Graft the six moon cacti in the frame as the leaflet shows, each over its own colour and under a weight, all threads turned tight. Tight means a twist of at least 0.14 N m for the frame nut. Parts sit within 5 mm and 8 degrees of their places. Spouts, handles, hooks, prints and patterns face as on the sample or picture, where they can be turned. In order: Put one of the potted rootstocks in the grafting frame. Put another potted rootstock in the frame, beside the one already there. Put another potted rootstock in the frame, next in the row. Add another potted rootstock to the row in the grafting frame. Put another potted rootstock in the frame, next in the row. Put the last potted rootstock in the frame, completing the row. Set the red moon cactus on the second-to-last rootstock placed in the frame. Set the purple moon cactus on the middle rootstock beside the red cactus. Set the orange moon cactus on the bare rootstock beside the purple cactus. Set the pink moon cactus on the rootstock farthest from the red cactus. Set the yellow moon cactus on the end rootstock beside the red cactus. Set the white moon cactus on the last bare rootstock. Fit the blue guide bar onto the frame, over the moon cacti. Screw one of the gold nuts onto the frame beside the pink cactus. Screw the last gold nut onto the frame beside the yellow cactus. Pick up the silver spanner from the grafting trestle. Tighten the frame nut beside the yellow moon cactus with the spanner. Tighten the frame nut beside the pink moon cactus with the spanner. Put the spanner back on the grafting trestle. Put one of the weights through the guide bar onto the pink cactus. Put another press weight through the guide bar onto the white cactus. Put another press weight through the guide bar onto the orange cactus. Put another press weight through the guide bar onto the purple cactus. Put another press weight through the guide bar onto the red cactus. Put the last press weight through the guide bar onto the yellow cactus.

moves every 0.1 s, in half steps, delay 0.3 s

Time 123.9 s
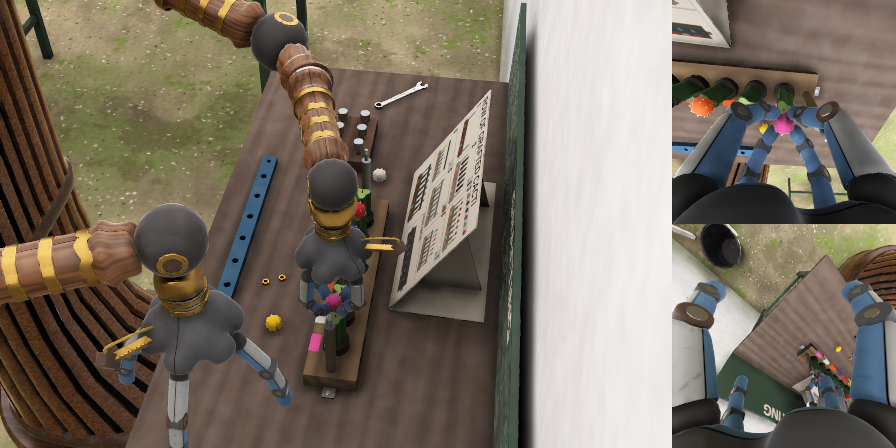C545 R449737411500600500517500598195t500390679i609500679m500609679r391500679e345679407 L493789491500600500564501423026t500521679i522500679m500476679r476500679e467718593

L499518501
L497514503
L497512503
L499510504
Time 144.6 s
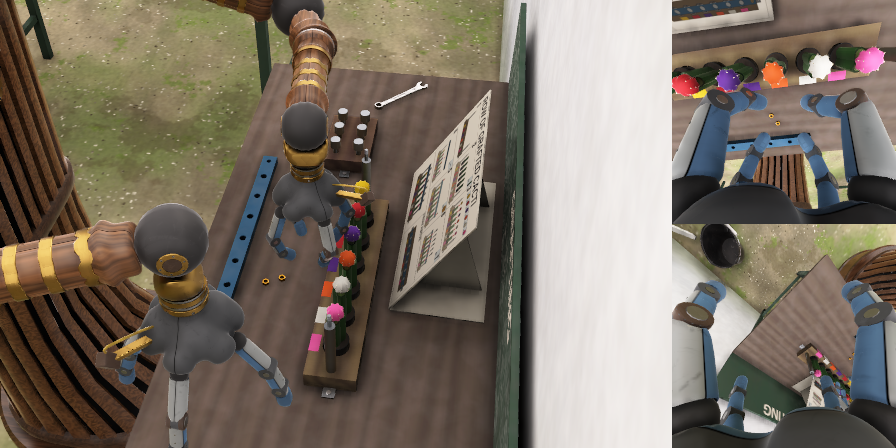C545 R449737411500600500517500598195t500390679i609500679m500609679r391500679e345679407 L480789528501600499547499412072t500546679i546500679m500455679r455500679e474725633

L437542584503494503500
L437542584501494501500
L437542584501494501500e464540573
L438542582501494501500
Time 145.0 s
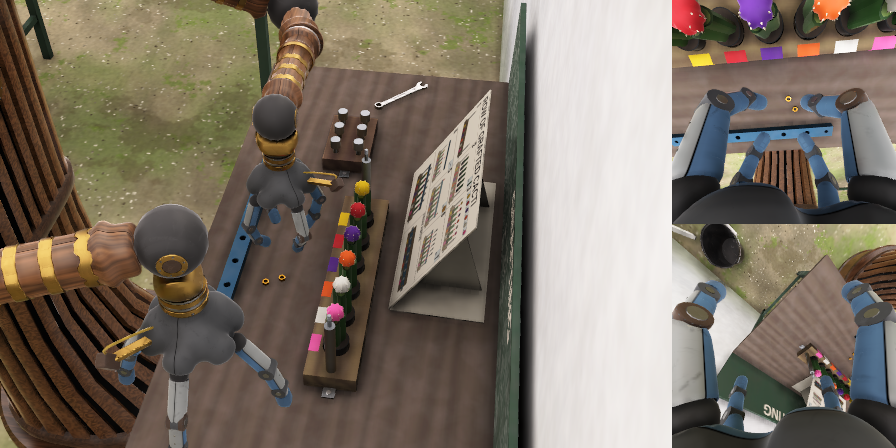C545 R449737411500600500517500598195t500390679i609500679m500609679r391500679e345679407 L467798546501600500551499414072t500546679i546500679m500455679r455500679e470733650

L438544579501494501500
L443544575501494501500
L456536558
L471526536501498501500
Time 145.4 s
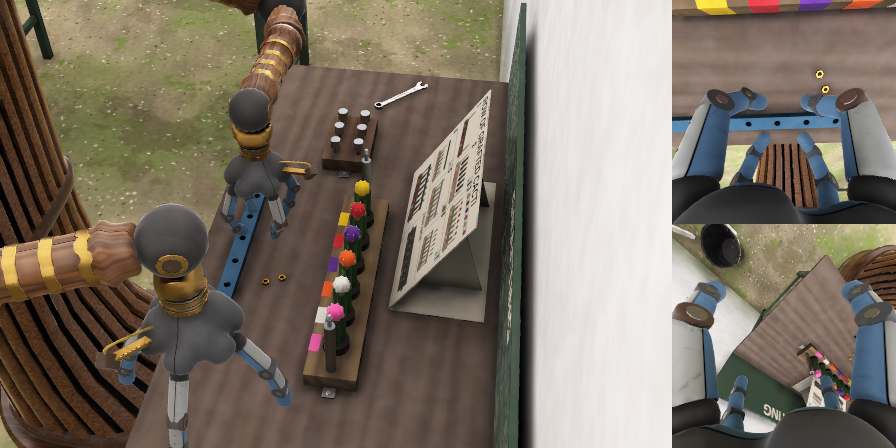C545 R449737411500600500517500598195t500390679i609500679m500609679r391500679e345679407 L453807563500600500555499417072t500546679i546500679m500455679r455500679e462741667

L486514517
hold
L499500501
hold
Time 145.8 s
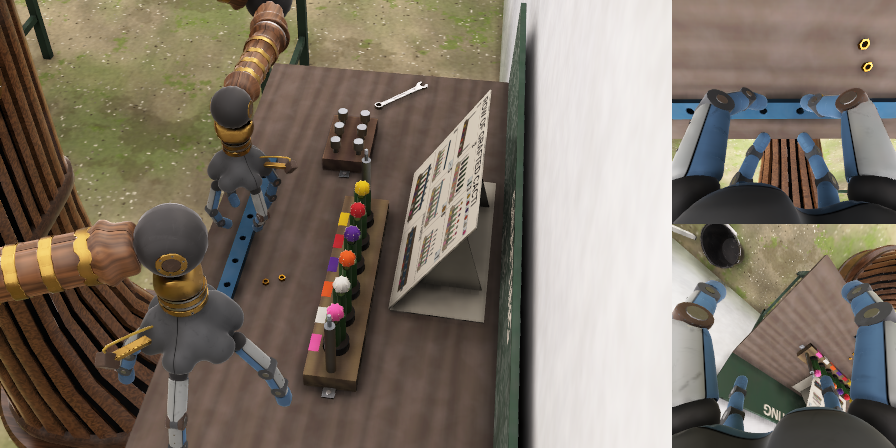C545 R449736411500600500517500598195t500390679i609500679m500609679r391500679e345679407 L444815576500600500558500418072t500546679i546500679m500454679r455500679e455745679

L497502503
L499520504
L500540503e487520502
L499546501
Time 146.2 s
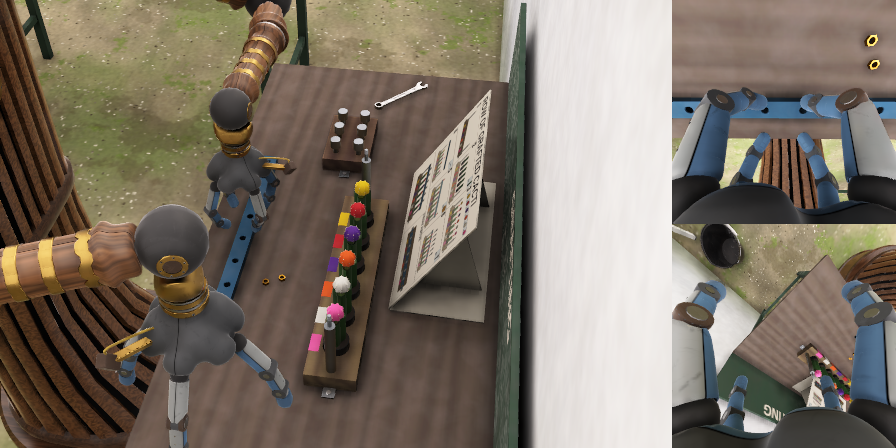C545 R449737411500600500517500598195t500390679i609500679m500609679r391500679e346679407 L443816576500600500558501418072t500546679i546500679m500454679r455500679e455745680

L499542501
L497524503
hold
hold
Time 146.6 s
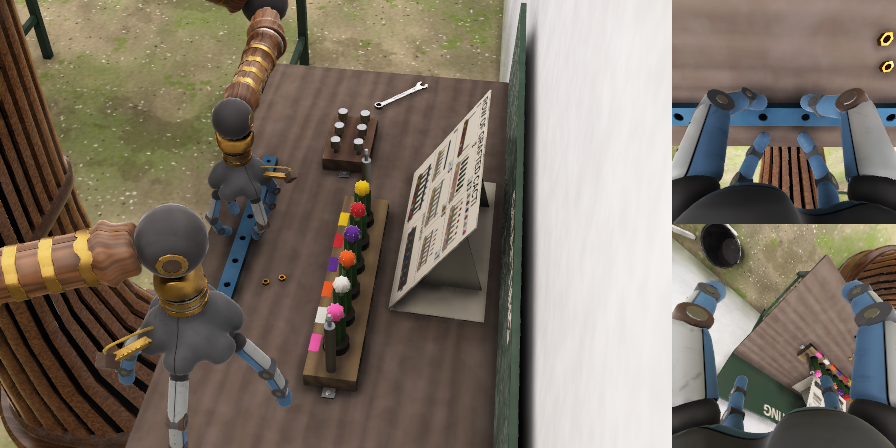C545 R449737411500600500517500598195t500390679i609500679m500609679r391500679e346679407 L443824576500600501558501418072t500546679i546500679m500454679r455500679e452749680

Lt500497500i497500500m500503500r503500500
L499500501t500494500i495500500m500505500r505500500
Li495500500m500505500r505500500
Lt500494500i495500500m500505500r505500500
Lt500494500i495500500m500505500r505500500
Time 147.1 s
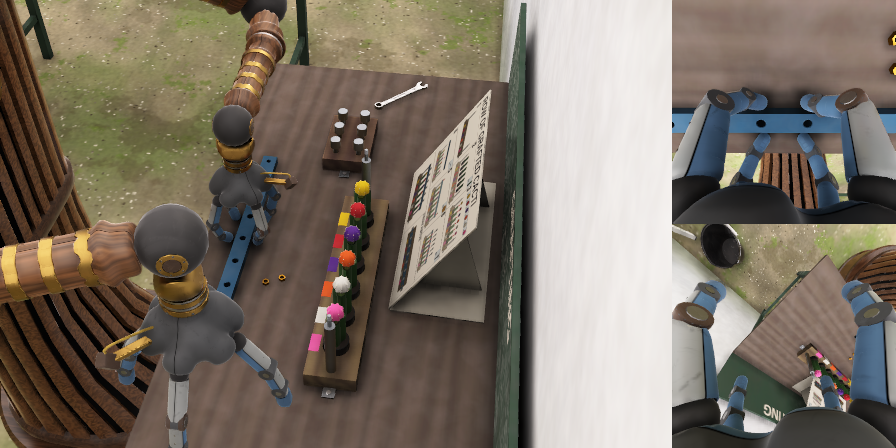C545 R449737411500600500517500598195t500390679i609500679m500609679r391500679e346679407 L443826576500600501558501418071t500545679i545500679m500455679r455500679e452749680

Lt500495500i495500500m500505500r505500500
Lt500499500i495500500m500505500r505500500
Li495500500m500505500r505500500
Li498500500m500500499r500500499
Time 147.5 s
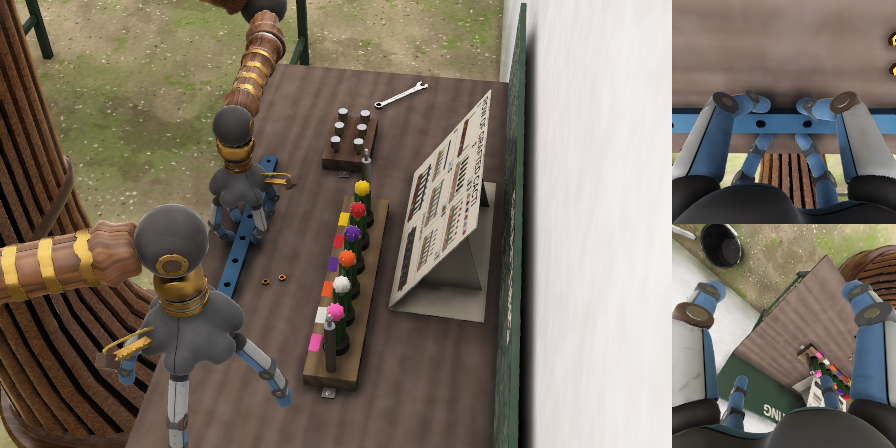C545 R449737411500600500517500598195t500390679i609500679m500609679r391500679e346679407 L443827576500600501558501418057t500537679i539500679m500461679r461500679e452749680

Lt500493497i494500497m500506497r506501497
Lt500488495i487499494m501513494r513501494
Lt500486494i483499492m501518492r518501492
hold
Lt500490496i487496494m504514494r516505493
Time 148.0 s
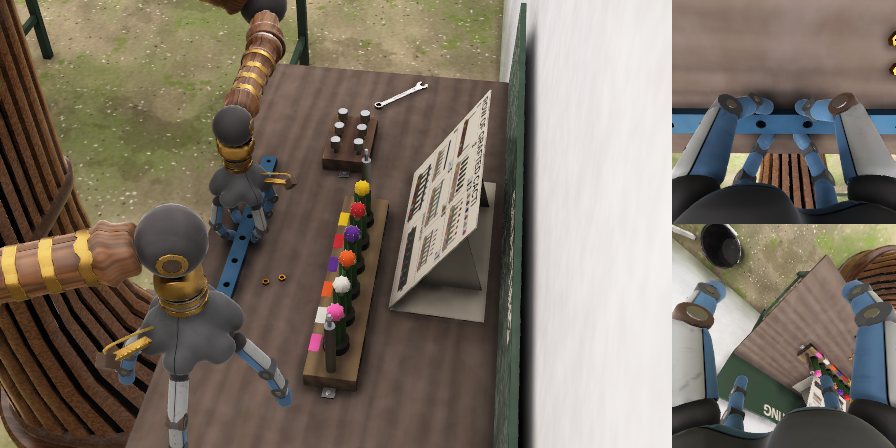C545 R449737411500600500517500598195t500390679i609500679m500609679r391500679e346679407 L443827576500600501558501418048t500534678i533501678m499466678r465498678e452749680

Li488494495r515507494
Li488493495m505512495r514508494
hold
L500494503i488492495m506512495r515510494
L500480503
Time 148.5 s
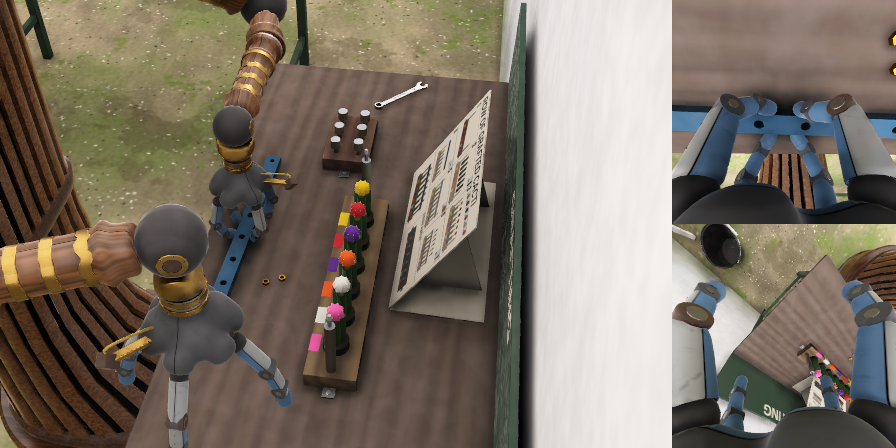C545 R449737411500600500517500598195t500390679i609500679m500609679r391500679e345679407 L443827576500600501558501418043t500532678i531503677m497469677r468496677e452749680

L504460498
L519436485i488491495m507512495r515511493
L535422472
L553424459i488490495m508512495r515512493e536472457
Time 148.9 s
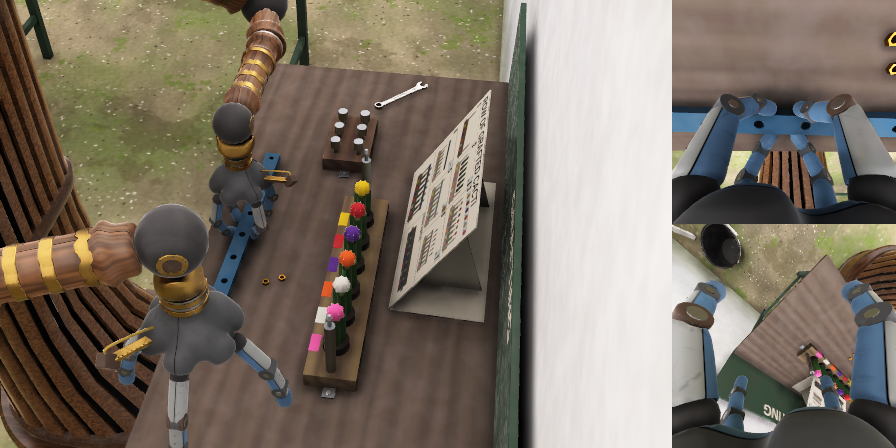C545 R449737411500600500517500598195t500390679i609500679m500609679r391500679e345679407 L443824576500600501558501418044t500532678i531503677m497469677r468496678e452749680

L564434450
L569438447
L571438446i488489494m509512495r515513493
L569438447
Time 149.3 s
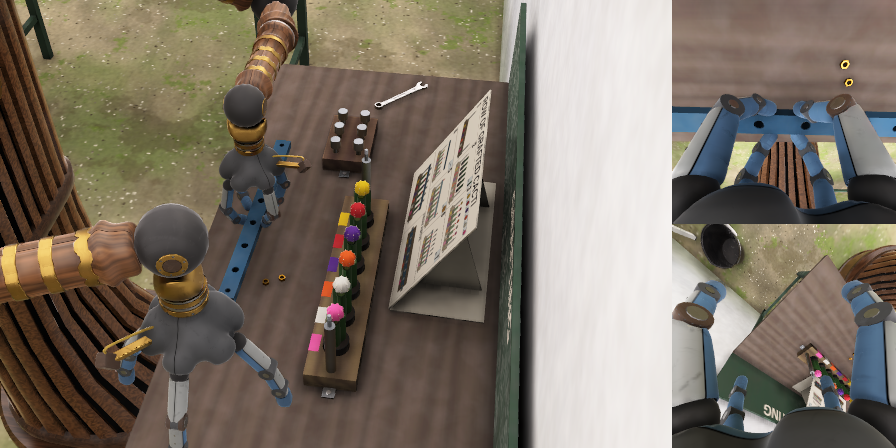C545 R449737411500600500517500598195t500390679i609500679m500609679r391500679e346679407 L455807568499600501558501418044t500532678i531503677m497469677r468497678e461741671

L568438449
L569438447i488488494m510512495
L569438447
L569438447e523460441
